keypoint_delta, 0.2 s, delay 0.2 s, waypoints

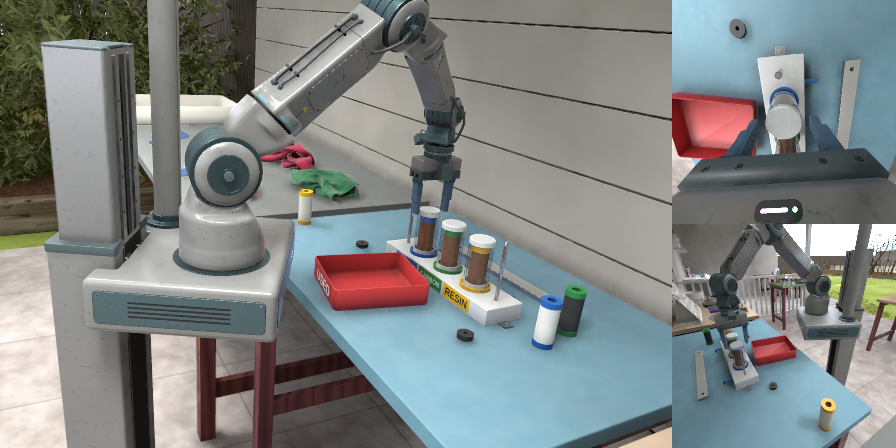R 252 401 1278, -1 100 0, 89 0 45, 72. Base. Camera 557, 3 34 94, 100 -7 0

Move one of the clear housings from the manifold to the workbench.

R500528500500500500500500500 B500500499
